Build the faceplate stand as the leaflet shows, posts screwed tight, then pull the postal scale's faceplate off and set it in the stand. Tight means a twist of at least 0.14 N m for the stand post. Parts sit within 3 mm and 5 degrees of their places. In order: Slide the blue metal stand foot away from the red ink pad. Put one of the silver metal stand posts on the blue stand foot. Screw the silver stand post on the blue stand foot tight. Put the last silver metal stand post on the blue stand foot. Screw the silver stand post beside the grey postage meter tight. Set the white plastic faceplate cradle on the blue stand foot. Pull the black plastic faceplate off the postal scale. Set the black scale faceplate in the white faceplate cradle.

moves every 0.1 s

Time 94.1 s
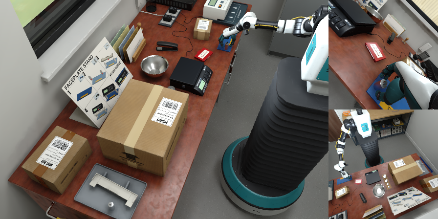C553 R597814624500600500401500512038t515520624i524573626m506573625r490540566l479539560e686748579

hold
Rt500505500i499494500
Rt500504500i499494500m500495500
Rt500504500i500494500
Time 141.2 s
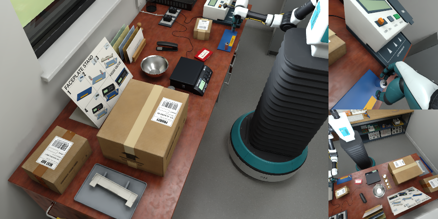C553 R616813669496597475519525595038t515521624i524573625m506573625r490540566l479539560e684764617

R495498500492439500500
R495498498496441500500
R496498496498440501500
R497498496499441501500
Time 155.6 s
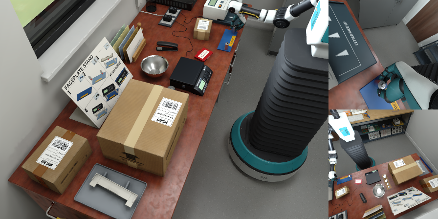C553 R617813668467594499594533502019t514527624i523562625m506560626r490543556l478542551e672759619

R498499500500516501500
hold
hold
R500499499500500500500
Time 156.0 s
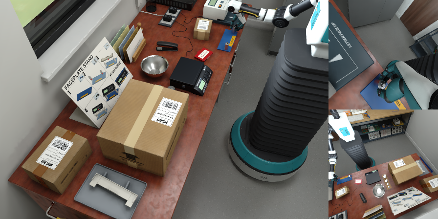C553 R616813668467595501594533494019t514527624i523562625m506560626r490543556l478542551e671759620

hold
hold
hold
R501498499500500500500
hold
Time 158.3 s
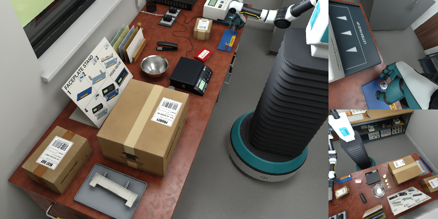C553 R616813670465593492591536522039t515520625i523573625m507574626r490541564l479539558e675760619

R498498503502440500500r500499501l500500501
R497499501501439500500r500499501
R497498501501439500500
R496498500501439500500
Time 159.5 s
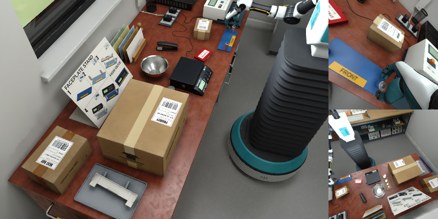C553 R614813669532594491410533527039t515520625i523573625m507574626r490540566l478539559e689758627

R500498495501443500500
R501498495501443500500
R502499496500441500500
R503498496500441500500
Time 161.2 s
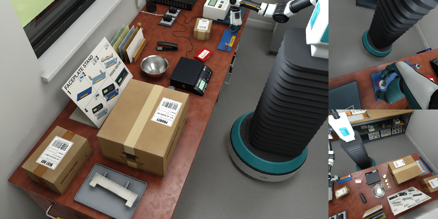C553 R615813668488594532529535411031t515524625i523570626m506569626r490540566l478539559e672755626

Rt500505500i500495500m500494500
Rt500505500i500495500m500494500
Rt500505500i500495500m500494500
Rt500501499i500498499m500498499
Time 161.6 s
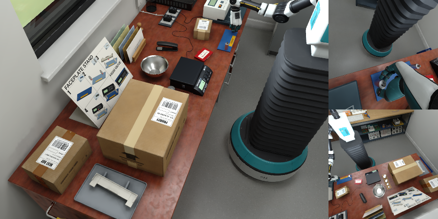C553 R615813668488594532529535411023t515527625i524566626m507564626r490540566l478539559e672755626

Rt501511497i499494498m500494497r500500499l501500499
Rt502521493i499490497m499490495r500500497l501500497
Rt503528490i498486496m499486494
R500498499501506499500r500500497
R500498498501518498500r500500497l500500498
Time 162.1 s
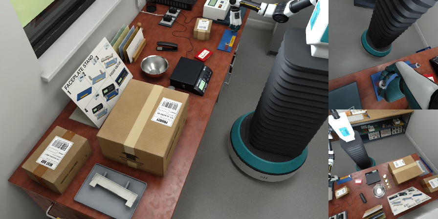C553 R615813668489594533527534410020t515529624i524565625m506563626r490540563l479539557e672755626

R500499498501533499500l500500498
R499499498501548500500r500500497l500501498
R498499499501557500500
R497499500500561500500t504527490r500501497l500501498
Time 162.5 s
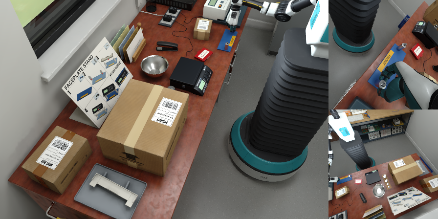C553 R615813669514594532463535414020t514529624i524564625m506563625r490540560l479540554e676755628

R498498500501561501500
R498499500501560501500
R498499501501559500500r500501498l500501498
R499499501501559500500
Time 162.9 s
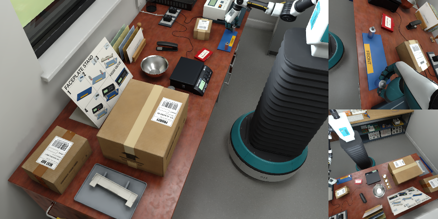C553 R615813669532594514415535460020t514529624i524564625m506563625r490541558l478541552e684756630

R499498501501558500500
R500498502501559500500t505527490r499501499
R500498502501558500500
R501498501501559500500
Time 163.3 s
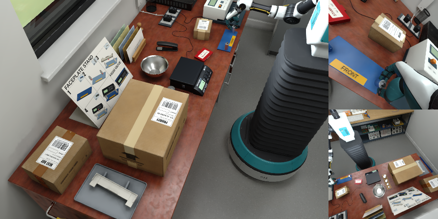C553 R615813670531594485416534543020t514529624i524564625m506563625r490542556l478542551e689759627

R501498501501559500500
R501499501500560500500
R502498501500561500500
R502498500500561500500
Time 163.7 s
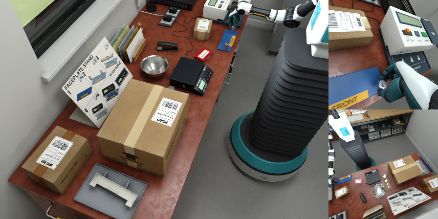C553 R616813670509594467475534591019t514529624i524564625m506563625r490542556l478542551e688762622

R502498500500562500500
R502498499500562500500
R502498498500562500500
R502498498500561500500
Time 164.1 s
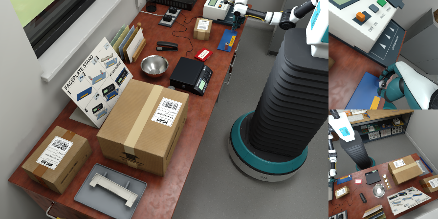C553 R616813669481594472552534579019t513529624i524563625m506563625r490542556l478542551e681763618

R502498497500561500500t506528490r500501500
R502498497500561500500
R501499497500559501500
R501498497500549501500
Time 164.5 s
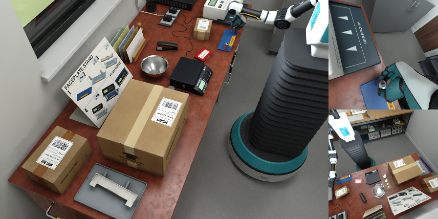C553 R616813669467594495593534516019t513529624i524564625m506563625r490543556l478542551e674760618

R501498498500536501500
R501498499500520500500
hold
hold
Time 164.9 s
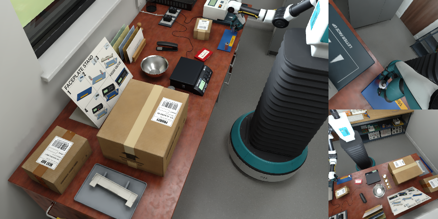C553 R616813668467594503594533493019t514529624i524564625m506563625r490543556l478542551e671759619

R501498499500500500500t507528489
hold
hold
hold
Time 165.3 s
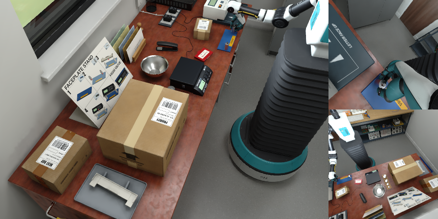C553 R616813668467594503594533493019t515529624i524564625m506563625r490543556l478542551e671759619

hold
Rt503515496i499493498m500493497
Rt500501500i500499500m500499500
Rt500498500i500502500m500502500
Rt500496500i500504500m500504500
Rt500492500i500509500m500511500r500499502l500499501
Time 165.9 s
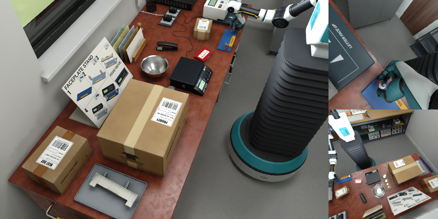C553 R616813669467594503594533493024t514526625i524566625m506564625r490543556l478542551e671759619

Rt501493500i500507500l501498503
Rr500498506l501498506
Rt500499500r500499504l500500504
Rm501500500l500499503
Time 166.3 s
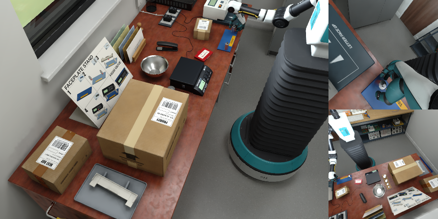C553 R616813669467594503594533493039t515519625i524573626m506574626r490541561l479540556e671759619

Rr500500502l500500502
R501498500500494501500r500500502
R501499502499483502500r500500502l500500502
R501499503499469502500r500500502
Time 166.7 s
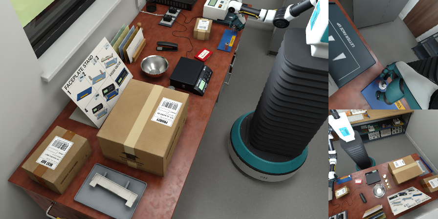C553 R616814669466594499594534503038t515520625i524573626m507573626r490541563l478540558e672759619

R500498504500454501500r500500502
R499498503500444500500r500500502l501500501
R498498502501440500500
R497498501501439500500
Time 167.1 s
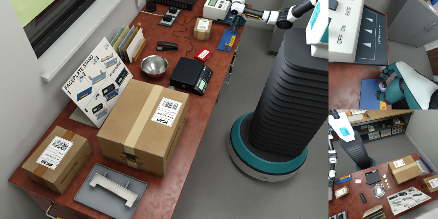C553 R616813670472594479576535555038t515520625i524573626m507573626r490541565l478539559e678762619

R497498501501438501500
R496498501501438501500
R496498500501439500500
R495498498501440500500
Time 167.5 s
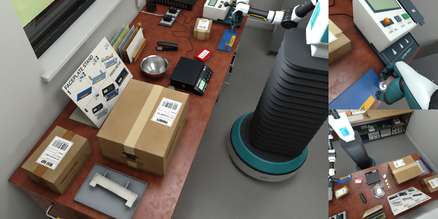C553 R615813670500594465498535594038t515520625i524573626m507573626r490541566l479539559e686762621

R496498497500439500500
R496498496500440501500
R498498497501441501500
R498499496501442501500
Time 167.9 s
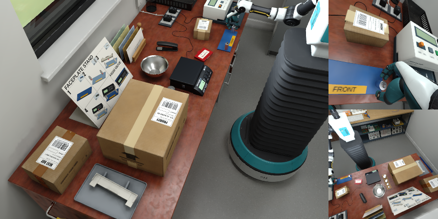C553 R615813670526594478428534561038t515520625i524573626m507573626r490541566l479539559e690760625

R499499495500442500500
R499498495500442500500
R500498495500443500500
R501498495500442501500
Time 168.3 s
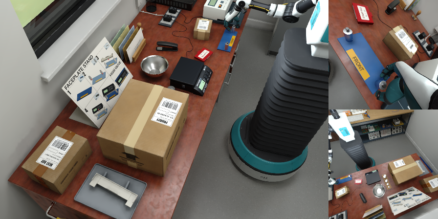C553 R615814669534594503407534490038t515520625i524573626m507573626r490541566l479539559e687757629

R502498495500442501500
R503498496501442500500
R503498496501441500500
R504498496500440500500
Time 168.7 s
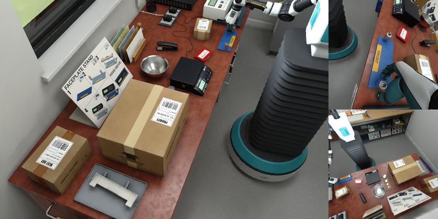C553 R615813669520594527442534426038t515520625i524573626m507573626r490541566l479539559e680755629

R505498497500439500500
R505498498500441500500
R504498499500450500500
R503498499500463500500
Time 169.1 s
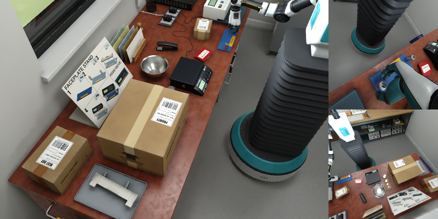C553 R615813668497594534506534406038t515520625i524573626m507573626r490541566l479539559e673755627

R502498499501480500500
R501498499501492500500
hold
hold
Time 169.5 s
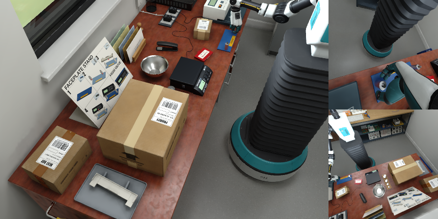C553 R616813668488594532530534411038t515520625i524573625m507573626r490541566l479539559e672755626

hold
hold
R500499499
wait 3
Rt500506500i500495500m500494500
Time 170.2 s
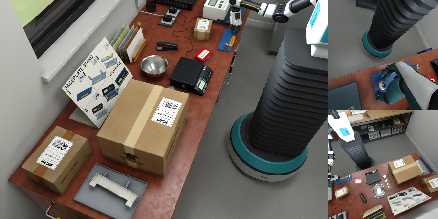C553 R615814668488594532529534411038t515520625i524573626m507573626r490541566l479539559e672755626

hold
Rt500506500i500494500m500494500
Rt500505500i500494500m500494500
Rt500500499i500494500m500494500
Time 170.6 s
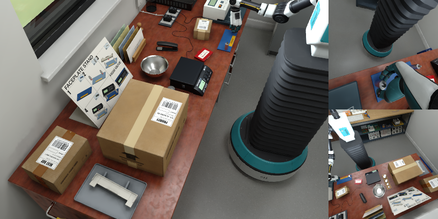C553 R615814668488594533529535411025t515526625i524566626m507565626r490541566l479539559e672755626

Ri500494500m500494500
Ri500499500
Rt501512498i499496499m499496498r500500499l500500499
Rt502523494i498492497m499492496r500500497l500500497
Rt503526492i498489496m499490494
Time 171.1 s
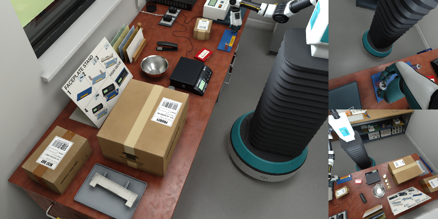C553 R615814668488594532529534411021t515527624i523563625m506563626r490541564l479539558e672755626

R500498499500507500500t503524493m500489495r500500497
R499498498500518500500i499489496m500488494r500500497l501501498
R498498498500533500500t503526491i498488496m499486494l501501498
R497498499500547500500t503527491r500500497l501501498
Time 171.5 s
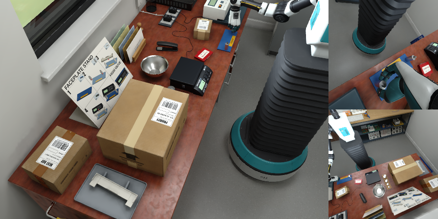C553 R615814668500594534500534406020t514528624i524562625m506563625r490541561l479540555e673755627

R497498499500556500500r500500497l500500498
R496498500500561500500l500500498
R496498501500561500500r500501497l500500498
R497498501500559500500
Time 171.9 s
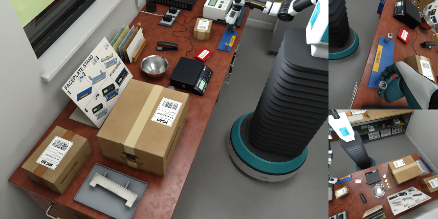C553 R615814669525594522430533436020t514528624i523563625m505563625r490541558l479540553e680755630

R498498502501558500500l500501498
R498498502501558500500
R499498502500558500500r499501499
R500498503500558500500
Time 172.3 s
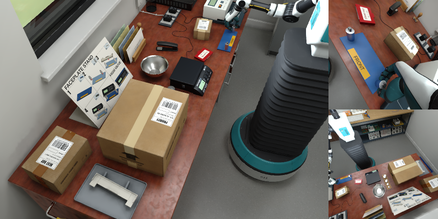C553 R615814669533594500406533496020t514528624i523562625m505563625r490542557l478541551e688757629

R500498503500559499500
R501498502500559499500
R502498502500559499500
R502498502500560499500
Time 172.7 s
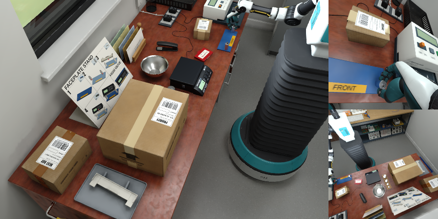C553 R615814670520594473440534572020t514528624i523562625m505563625r490542556l478541551e690760625

R503498501500561499500
R503498500500561499500
R504499500499562499500
R504499499499561499500
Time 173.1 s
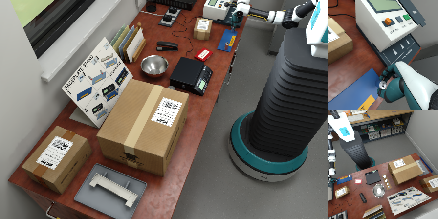C553 R616814670493594466514534593020t513528624i523562625m505563625r490542556l478541551e686762620

R503498498499561499500
R503498497498561499500
R503499496498562500500
R502499495499561500500
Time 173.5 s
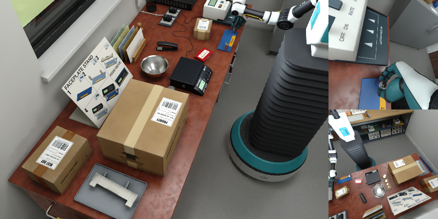C553 R616814669470594482579535551020t513528624i523562625m505563625r490542556l478541551e678762618

R501498495499558500500
R500498496498549500500
R500498497498536500500
R500498498499519500500
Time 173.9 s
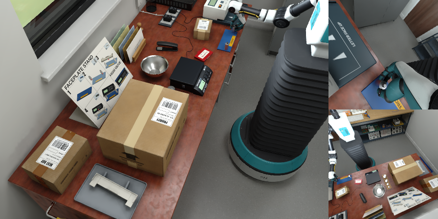C553 R616814669465594502594535496020t514528624i523562625m505563625r490542556l478541551e672759619

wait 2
Rt504525491r500501499
Rt502513497i499494498m501494497
Rt500499500i500501500m500501500r500499500
Rt500498500i500502500m500503500r500499500
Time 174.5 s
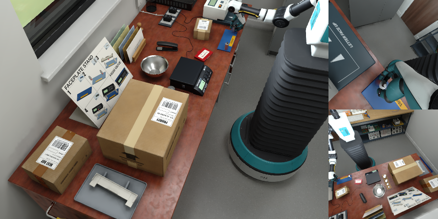C553 R616814669466594502594534494022t514527624i523564625m505564625r490542556l478541551e671759620

Rt500496500i500504500m499504500
Rt501492500i500509500m500510500r500499502l500499501
Ri500509500m501508500r500499506l500499503
Rt501496500i500506500r500499505l501497504
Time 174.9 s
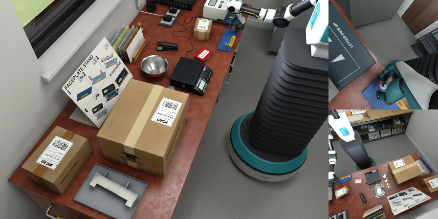C553 R616814669465594502594535494038t514520624i523573625m505573625r490541559l478540553e672759620

Rt501500500l501499505
R501498499500494500500r500500502
R501498500500483500500r500500502l500500503
R500498501501468498500r500500502
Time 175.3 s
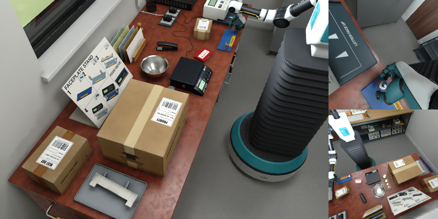C553 R616814669465594497593535508038t515520624i523573625m506573625r490540563l479539557e673759620

R498498502502455495500r500500502l500500502
R497498501504447492500r500500502
R497498500507445491500r500500502l501500502
R497498499509445492500r500500502
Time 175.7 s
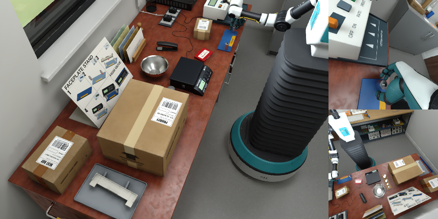C553 R615814670484597483567523570038t515520624i523573625m506573625r490540565l479539559e673762615

R498498499511444493500
R498498498512444496500
R499498497513445498500
R499498497512445500500
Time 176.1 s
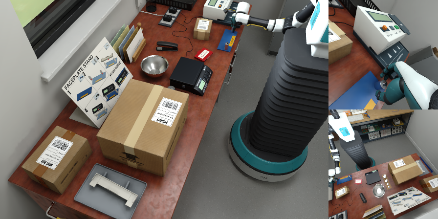C553 R615814669500600494498506600038t515520624i523573625m506573625r490540566l479539560e685767610

R500498497509445502500
R500498498505444503500
R500498498502444502500
R499498498500447501500
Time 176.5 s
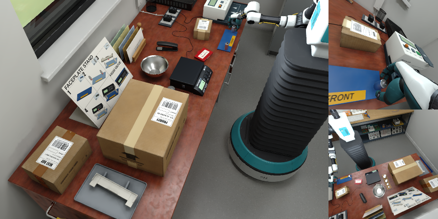C553 R615814669500600500429500571038t515520624i523573625m506573625r490540566l479539560e704765617

R499498498499450501500
R499498499499455501500
R499497499500462501500
R500497499500472501500
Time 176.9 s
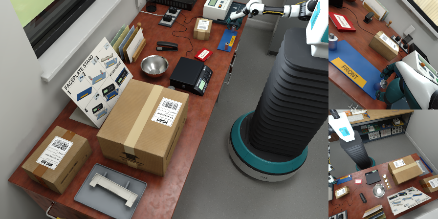C553 R615814669500600501403500524038t515520624i523573625m506573625r490540566l479539560e711756630

R500497499499485501500
hold
hold
Rt500502500i500498500m500497500
R500499499500500500500t500505500i500495500m500495500
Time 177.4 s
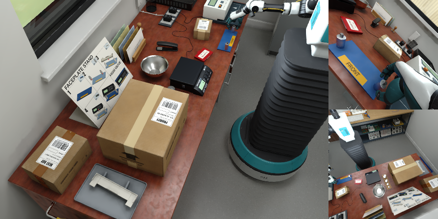C553 R615813669499600500401499511038t515521624i523573625m506573625r490540566l479539560e711753633

Rm500495500
Rt500505500i500495500m500495500
Rt500504500i500495500m500495500
Rt500504500i500495500m500495500
